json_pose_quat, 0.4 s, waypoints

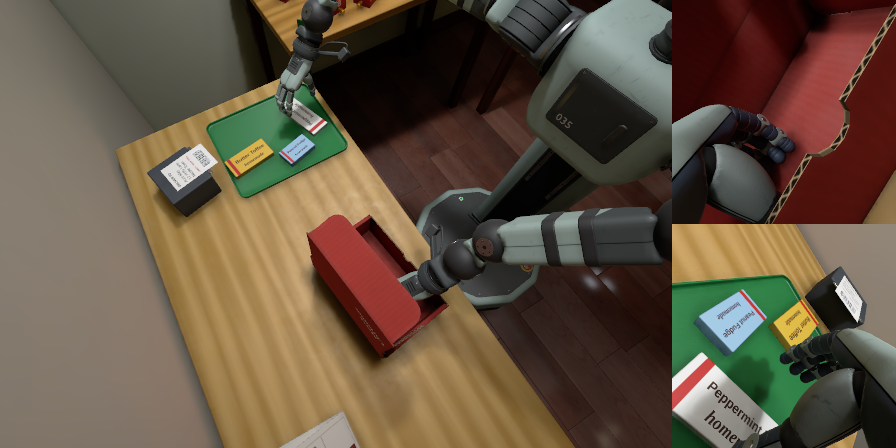R 457 -507 75, 0 3 -100, 98 19 1, 74, tips 13 -4 104, 18 83 105, 3 83 105, -10 84 102. L 555 20 15, 0 0 -100, -97 23 0, 40, tips 12 -13 105, 18 -66 105, 4 -66 105, -10 -66 102. Base. Camera 731 77 759, -20 -33 -92, -82 57 -3
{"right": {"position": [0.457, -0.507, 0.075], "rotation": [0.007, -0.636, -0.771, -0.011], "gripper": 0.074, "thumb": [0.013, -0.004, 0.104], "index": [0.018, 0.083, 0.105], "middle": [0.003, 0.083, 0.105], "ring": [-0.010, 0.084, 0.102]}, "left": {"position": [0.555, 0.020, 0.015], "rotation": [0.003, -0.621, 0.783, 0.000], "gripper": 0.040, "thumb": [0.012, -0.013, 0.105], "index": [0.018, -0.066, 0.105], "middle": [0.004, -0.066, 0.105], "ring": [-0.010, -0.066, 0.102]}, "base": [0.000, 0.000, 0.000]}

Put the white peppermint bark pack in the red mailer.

{"right": {"position": [0.457, -0.515, 0.074], "rotation": [0.000, -0.631, -0.776, -0.002], "index": [0.018, 0.082, 0.105], "middle": [0.003, 0.082, 0.105], "ring": [-0.010, 0.083, 0.102]}, "left": {"position": [0.554, 0.021, 0.003], "rotation": [0.007, -0.622, 0.783, -0.003], "gripper": 0.025, "thumb": [0.016, -0.021, 0.104]}}
